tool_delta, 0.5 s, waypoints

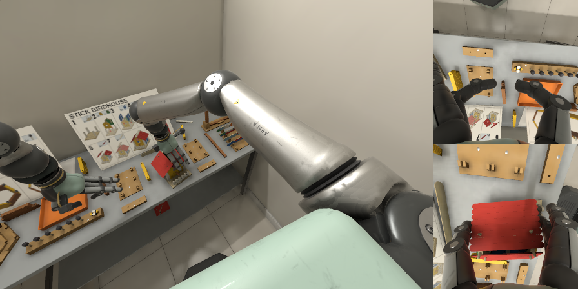R -205 590 461, 9 99 11, 69 1 -72, 112, tips 0 -68 147, 23 74 147, 0 61 149, -23 74 147. L -438 518 208, 0 100 0, -83 0 -56, 28, tips 0 24 129, 23 -103 129, 0 -22 130, -23 -101 131. Base. Camera 682, 0 74 67, 100 0 0

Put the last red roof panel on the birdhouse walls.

R500500500500500500508t500494499i500500500m500503501r500499500 L500500500500500500501t500501500i500501501m500500500r500498498 B500500500
